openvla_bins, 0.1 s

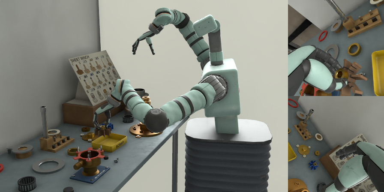R -1 -218 1681, 1 97 26, -98 -4 20, 81, tips 13 -10 103, 18 89 104, 3 90 105. L -189 137 1524, 1 97 26, 98 -6 19, 17, tips 13 -24 104, 17 -54 105, 4 -52 105. Base. Camera 667, -1 -97 -26

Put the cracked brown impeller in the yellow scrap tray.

128 128 128 128 128 128 255 128 128 128 128 128 128 128 128 128 131 130 147 128 129 128 6 128 128 128 128 128 128 128 128 128 128 128 128
